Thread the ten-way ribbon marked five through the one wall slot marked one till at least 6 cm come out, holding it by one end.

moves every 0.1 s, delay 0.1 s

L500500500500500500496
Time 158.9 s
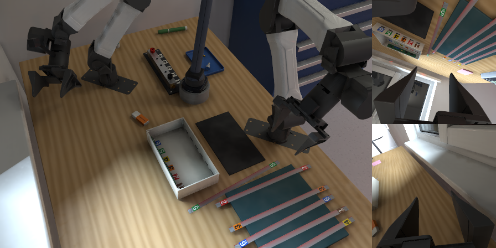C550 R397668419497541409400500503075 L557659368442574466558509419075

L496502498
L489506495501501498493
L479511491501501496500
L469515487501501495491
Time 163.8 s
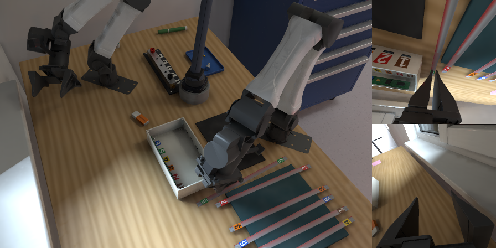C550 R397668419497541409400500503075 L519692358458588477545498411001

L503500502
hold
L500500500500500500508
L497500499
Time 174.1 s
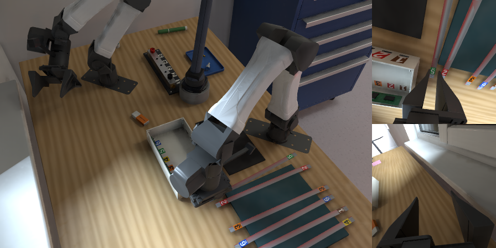C550 R397668419497541409400500503075 L517696355494600497547500412019

hold
L499504500501500499500
L499508501501500498500
L499509501
L499508500
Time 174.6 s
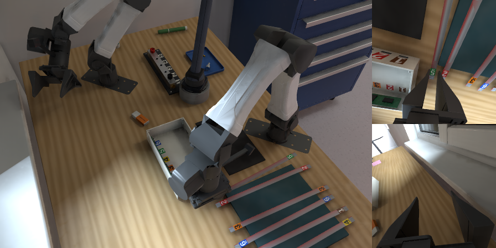C550 R397668419497541409400500503075 L517698356495600498547500412019

hold
L500504500
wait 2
L500503500500499500497
hold
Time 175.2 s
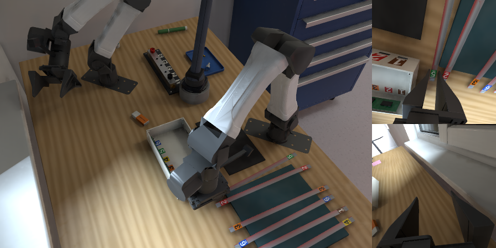C550 R397668419497541409400500503075 L516699356495600498547500412019

L500503500500500499497
hold
L499503500500499500497
hold
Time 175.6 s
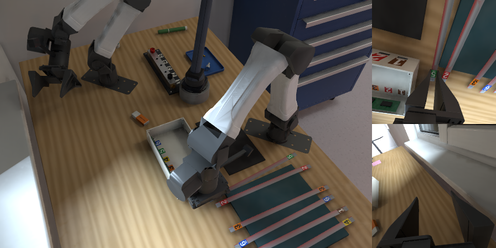C550 R397668419497541409400500503075 L517699356496600498547500412012

hold
L500503499500500500500
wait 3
L498499500
L498495500
L499489500
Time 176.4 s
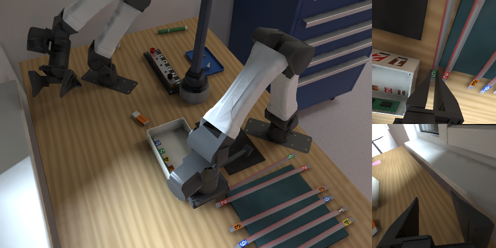C550 R397668419497541409400500503075 L517699356496600498547500412012

L500486501
L500489502
hold
hold
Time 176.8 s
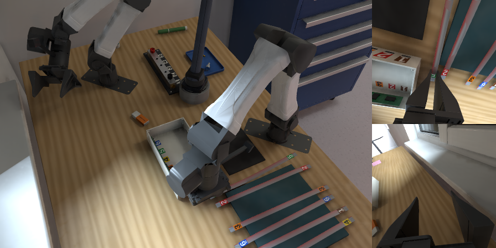C550 R397668419497541409400500503075 L517695356496600498547500412012

hold
L503499503499500501500
L508499506499501502500
L514499510498502504500
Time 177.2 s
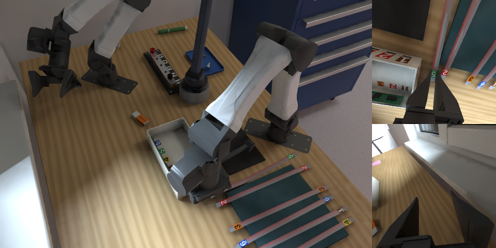C550 R397668419497541409400500503075 L518695357495600497547500412012

L519499514497504505500
L521499516496505506500
L520498518496507507497
L514497520496511509500
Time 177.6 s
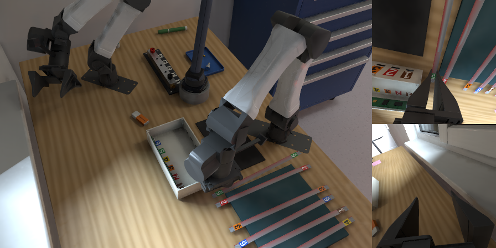C550 R397668419497541409400500503075 L526694363488599493542499409005

L506495522496515509497
L500497517497511506500
hold
hold
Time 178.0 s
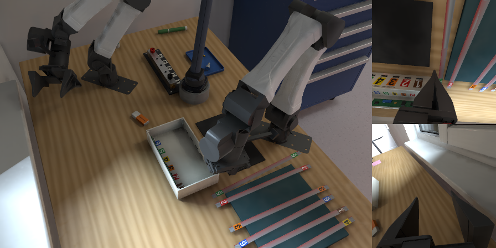C550 R397668419497541409400500503075 L527693369480598492530498405000

hold
L500501493501496499508
L499502486502492498515
L491503479503489496500
L484504476505489493504
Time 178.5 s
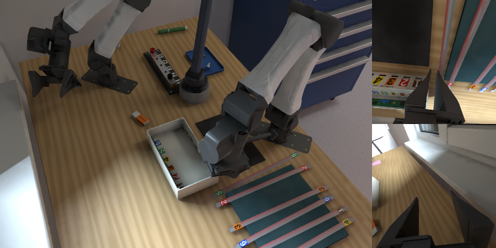C550 R397668419497541409400500503075 L527693366482598492535499407015

L479504477505491491500
L479504482505494490500
L485507489
L492510496502498496500
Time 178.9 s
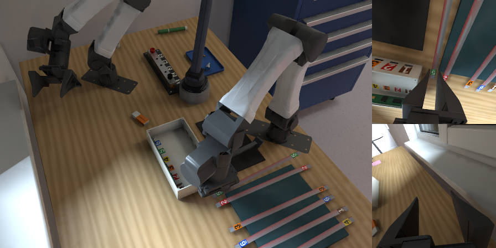C550 R397668419497541409400500503075 L519695358492600497545500410019

L497508500
L499504500
hold
hold
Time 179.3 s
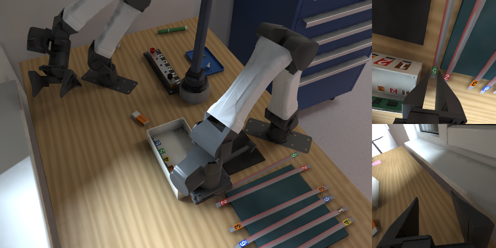C550 R397668419497541409400500503075 L518697358494600498545501411019

L499504499499500499500
L499507498
L500507498
L500506498
hold
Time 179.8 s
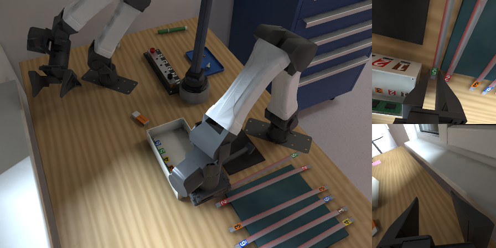C550 R397668419497541409400500503075 L518699358495600498545500411019

hold
L500504499499500500497
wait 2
L500504499499499500497
hold
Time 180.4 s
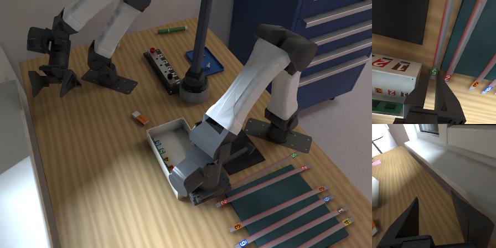C550 R397668419497541409400500503075 L518699358495600497545500411015

L500504499499500499497
hold
L499504497499500500497
hold
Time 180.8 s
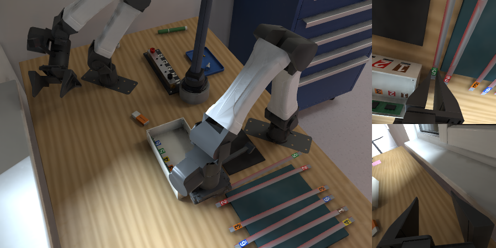C550 R397668419497541409400500503075 L518699358496600497545499411013

hold
L498500497499500502496
L499497497498499503508
L498490498497499505500
L497483497496498507500
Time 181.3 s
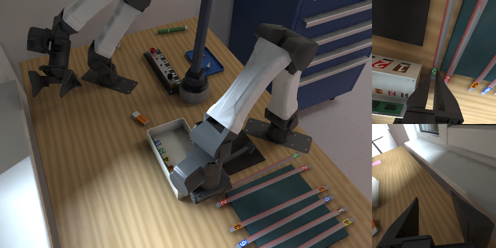C550 R397668419497541409400500503075 L518697358493600496546499411012

L497480493494496510500
L498480489493493512500
L501484484493490511500
L504489480495489508500
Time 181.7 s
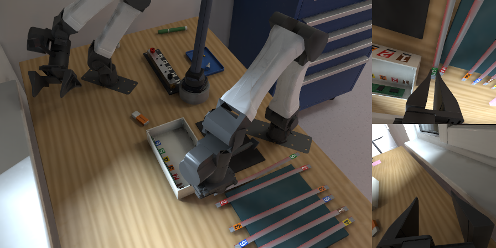C550 R397668419497541409400500503075 L518690354482597487553499415010

L507495478498489504497
L508499478500490501500
L508505479502491498497
L506506485503493497500
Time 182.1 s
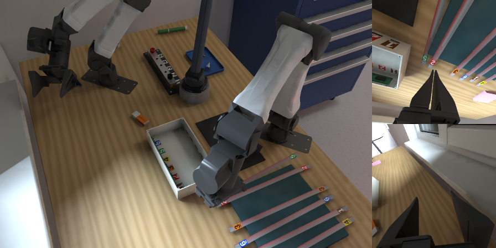C550 R397668419497541409400500503075 L521690346481597483563499422000

L503504493
hold
hold
L499501505501502499510
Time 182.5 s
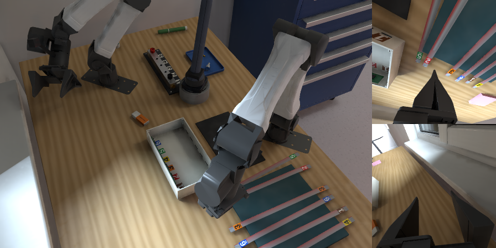C550 R397668419497541409400500503075 L521691344483597484565499424000

L497502511503505497512
L496504517504508495500
L494506522506510493505
L494508522506511492500
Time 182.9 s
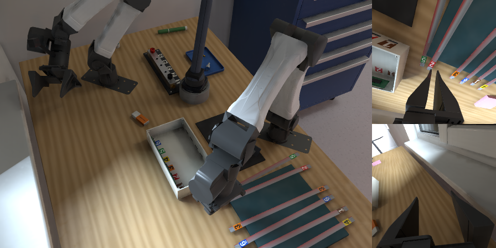C550 R397668419497541409400500503075 L519692349487599490558500419017

L495509520505510492500
L497509513503507494500
L498509507502505496500
L499506503
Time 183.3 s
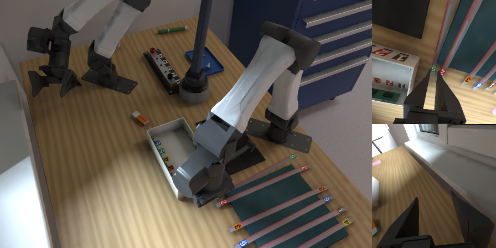C550 R397668419497541409400500503075 L518695355494600497550500414017

L500503501
hold
hold
L503504499
L505508499499500499500
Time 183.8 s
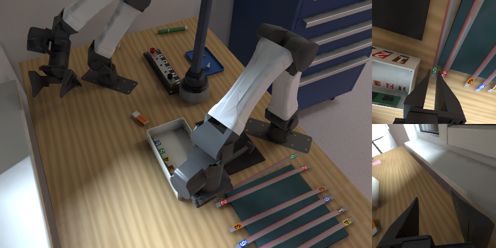C550 R397668419497541409400500503075 L518696356494600497550501413017

L504510499
L502510498
L501507498
hold
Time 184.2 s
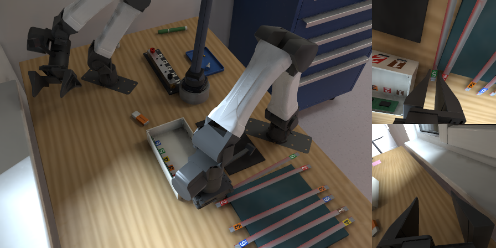C550 R397668419497541409400500503075 L519699356495600497550500413017

hold
L501505498
L501505498499501500497
L500505498499501500496
hold
L500505497499500500497
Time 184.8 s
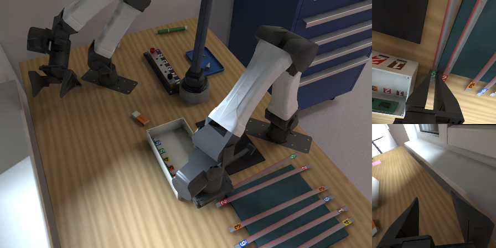C550 R397668419497541409400500503075 L519699356495600497550500413013

L499505497
hold
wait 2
L497501496
L498496497498501503500
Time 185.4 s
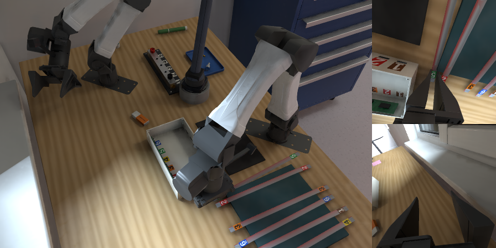C550 R397668419497541409400500503075 L519699356496600497550500413012

L498493497497501506500
L498490497495501508500
L498491497495501508500
L499492498496501506500
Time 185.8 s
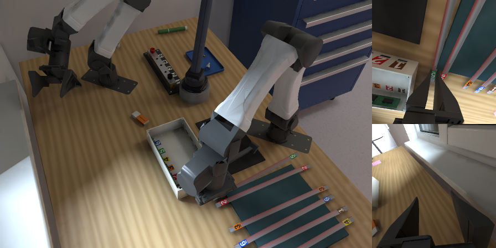C550 R397668419497541409400500503075 L519696356489599494549500413012

L500495497498502504500
L501498496
L501502497
L501504499
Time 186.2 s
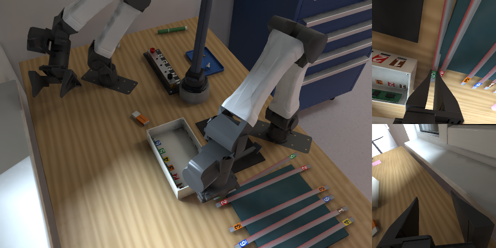C550 R397668419497541409400500503075 L520695354485599491548500412012

hold
hold
L499501500
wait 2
L499502501502500496500
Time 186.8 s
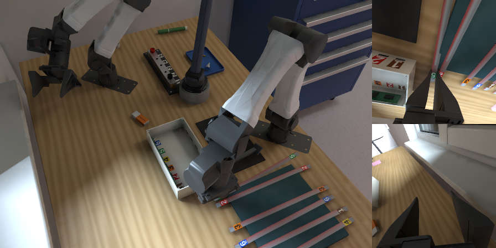C550 R397668419497541409400500503075 L520696354485598491548500412012

L498503502503500491500
L498503501504499489500
L498502501505499490500
L499502501504499493500
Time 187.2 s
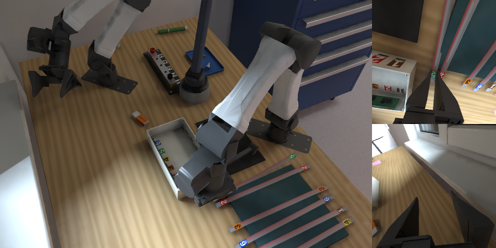C550 R397668419497541409400500503075 L519697355496600496548498412012

hold
hold
hold
L500499498499500502500
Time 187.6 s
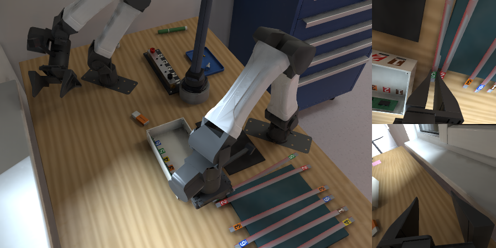C550 R397668419497541409400500503075 L519697355499600498548499412012

L500499497498500505503
hold
L499500499499501504500
L499500499497501508500
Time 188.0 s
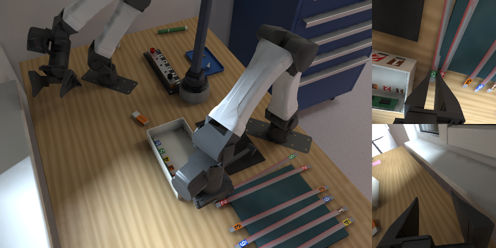C550 R397668419497541409400500503075 L519697354494600496548499412015

L498501499493500513500
L498500499490500517500
L497499499489501519500
L498498499489501519500
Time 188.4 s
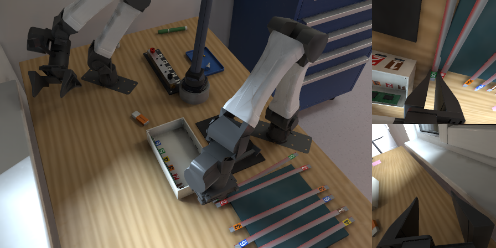C550 R397668419497541409400500503075 L519697354476596486549499413015

L499498500490501518500
L499498500493501513500
hold
hold
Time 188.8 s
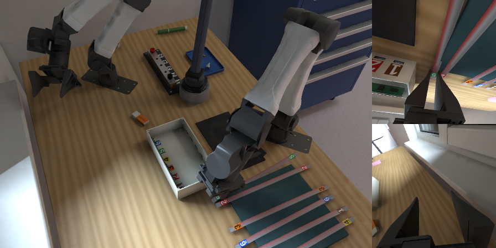C550 R397668419497541409400500503075 L519696354461589478548500412015

hold
L499500500500500501497
hold
L499499500500501500497
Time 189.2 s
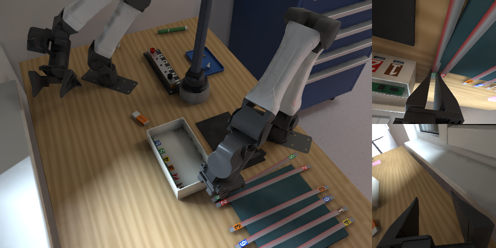C550 R397668419497541409400500503075 L518696354460589478549500413013

hold
hold
L500500500
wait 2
L500495501
L501490503
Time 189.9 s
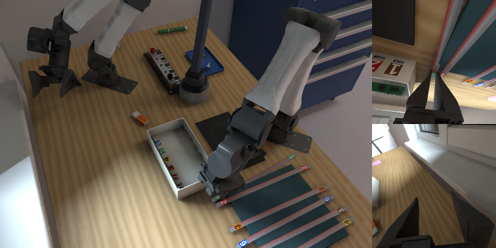C550 R397668419497541409400500503075 L518696354460589478548500412012

L504488507500503501500
L509490512499507502500
L514494516499511503500
L519498519499513504500
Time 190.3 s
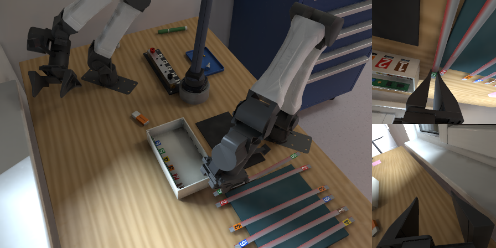C550 R397668419497541409400500503075 L521692358457588480542499409012

L519501521500513503500
L517502524501513501500
L510503527502510499500
L502504528502507498500
